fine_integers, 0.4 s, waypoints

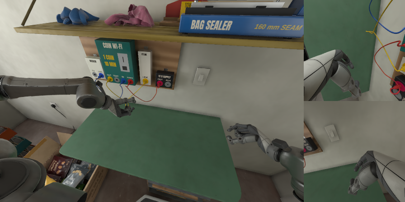R 481 -270 211, 25 70 -67, 94 -33 0, 14, tips 16 29 122, 18 72 124, 7 47 80, -11 44 71. L 523 205 256, 60 -78 -20, 2 -24 97, 26, tips 15 -21 122, 17 -80 123, 7 -47 80, -11 -43 71. Base. Head 13 42. Camera 135 19 667, 72 17 -67, 23 -97 0
48135,-26996,21068,-20439,-14488,-9125,1429,1614,2904,12213,1753,7213,12406,712,4694,7963,-1081,4360,7112,52340,20519,25592,17467,4717,5593,2553,1489,-2142,12221,1673,-7952,12320,660,-4677,8035,-1113,-4335,7130,0,0,0,2270,7337

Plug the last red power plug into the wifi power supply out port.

done
